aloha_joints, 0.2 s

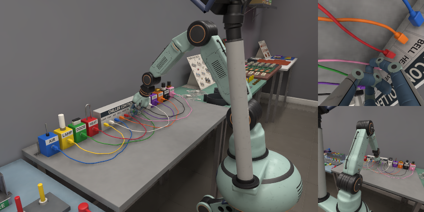R joints 0 17 109 3 15 -3, 555 0 858, 47 1 -88, 88 0 47, 13, tips 0 28 102, 8 0 145, -8 0 145. Torso joints 149. Base. Camera -253 933 1354, 53 -77 -34, -82 -57 1
[0.005, 0.294, 1.900, 0.046, 0.256, -0.050, 0.09, 0.000, 0.028, 0.102, 0.008, 0.000, 0.145, -0.008, 0.000, 0.145, 0.149, 0.000, 0.000, 0.000]

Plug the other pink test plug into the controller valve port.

[0.004, 0.296, 1.892, 0.043, 0.258, -0.046, 0.10, 0.000, 0.028, 0.102, -0.008, 0.002, 0.138, 0.008, 0.000, 0.137, 0.149, 0.000, 0.000, 0.000]
